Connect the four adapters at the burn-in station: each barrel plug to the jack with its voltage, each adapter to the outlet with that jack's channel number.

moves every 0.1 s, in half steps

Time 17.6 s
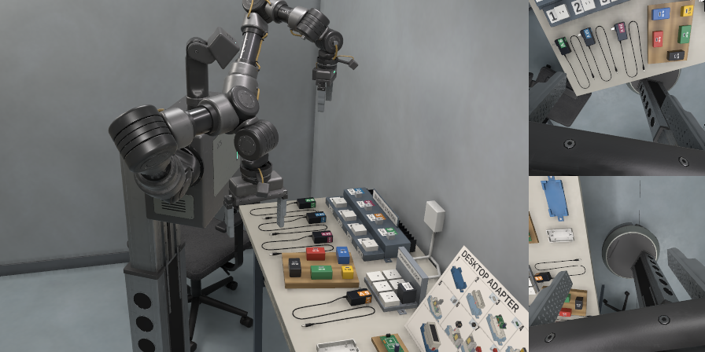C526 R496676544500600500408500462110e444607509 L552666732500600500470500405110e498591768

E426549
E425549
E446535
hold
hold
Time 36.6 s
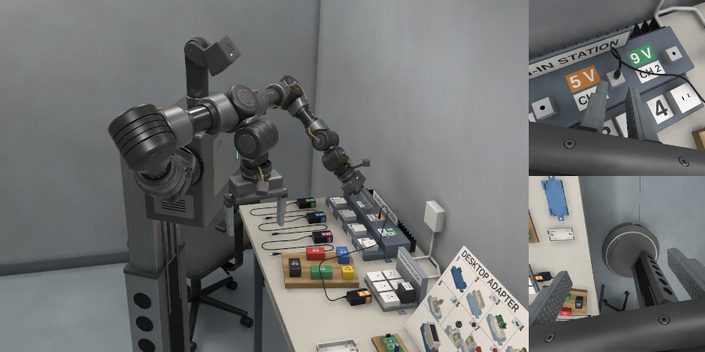C526 R496675544500600500408500462110e444605510 L600764737562574475461502408022e523674793

R500452500e500452500 L500452500e500452500
R500452500e500454500 L498452500e500452500
R500460500e501458498 L500458500e502456500
R500476498e501472498 L500476500e501472498
hold
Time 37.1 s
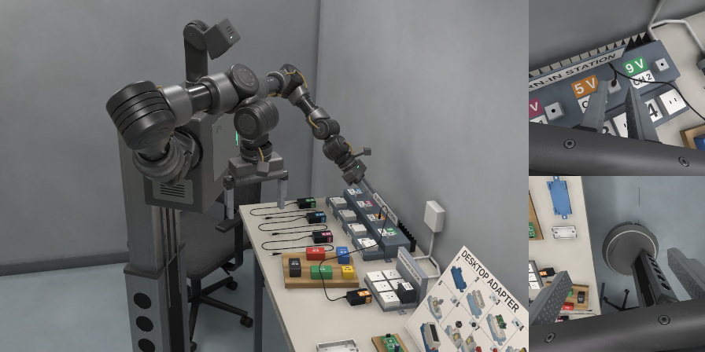C526 R496664544500600500408500462110e444595509 L601753737563574475461502408022e523664793

hold
hold
hold
hold
B500500498
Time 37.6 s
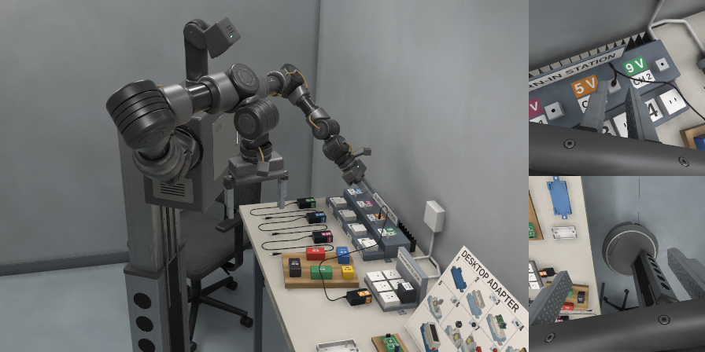C526 R496664544500600500408500462110e444595509 L600753737563574475461502408022e523664793

B500500489
B500500473
L501498496 B500500456
R497500497 B500500443
B500500436
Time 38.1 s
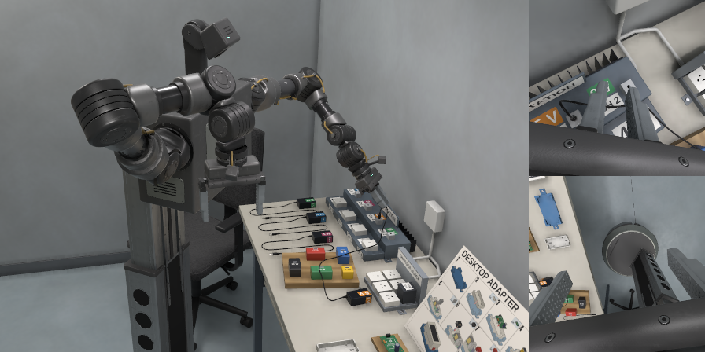C526 R480664538500600500403500475110e427595510 L611753714558574466448502415022e539664783

R497500497 L499498496 B500500433
B500500437
B500500445
B500500459
B500500475
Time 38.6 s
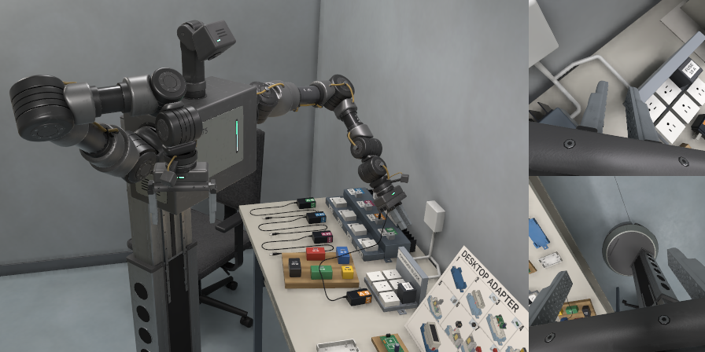C526 R456664533500600500400500495110e397595517 L620753679551574455432502426022e564664759

L500500504
R504500502 L502500506
hold
hold
hold
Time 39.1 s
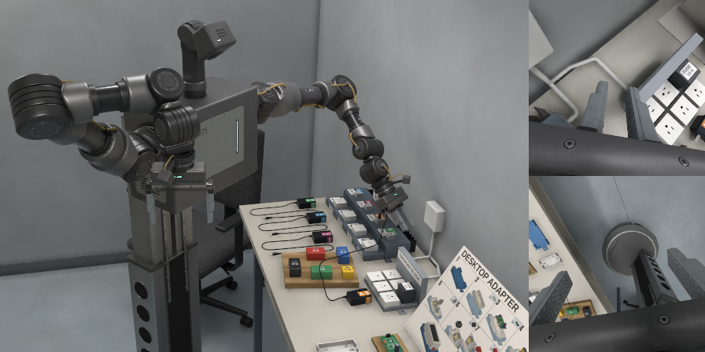C526 R456664533500600500400500495110e395595518 L620753679550574455432502427022e566664757

hold
L485502484512504507510
L470504469522510515524
L457504457533514521500
L452504453540516524536
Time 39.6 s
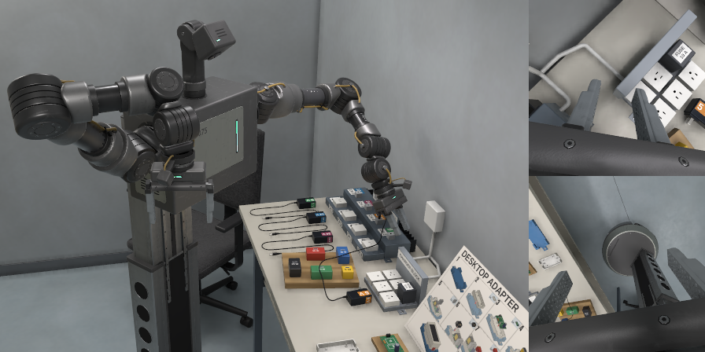C526 R456664533500600500400500495110e395595518 L614754673539585465427506432045e570665753

L450502449540516524500
L450502449541516526519
L446506451541516526500
L446508451543516525507e561500359
L444516448543516525500e553494345
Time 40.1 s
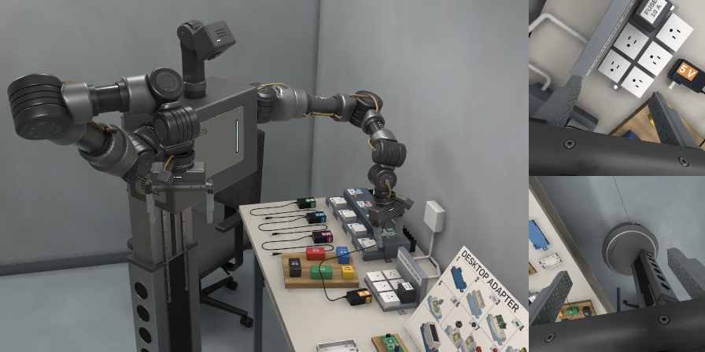C526 R456664533500600500400500495110e395595518 L601755660517598492416510446078e584668726

L444522444544516526504e544488330
L437534441544516526500e529486318
L436542439543516525500e511486306
L434552436543518525500e489494294
L438558435540516524500e464508293
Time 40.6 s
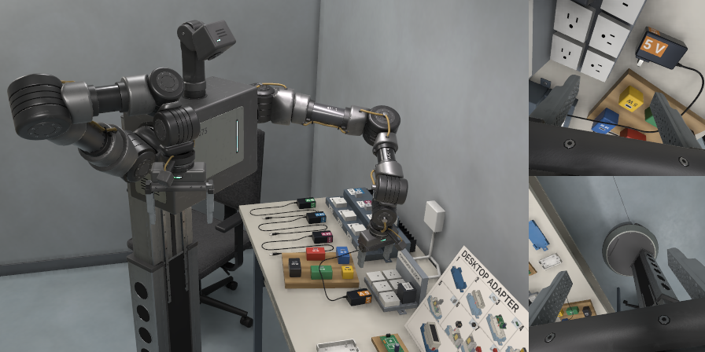C526 R456664533500600500400500495110e395595518 L585766645497596527408507463082e590665681

L439560437540516524500e437526299
L444560441537516523500e415552317
L459554460529512519500
L477548479520508513500
L492530496511506505500
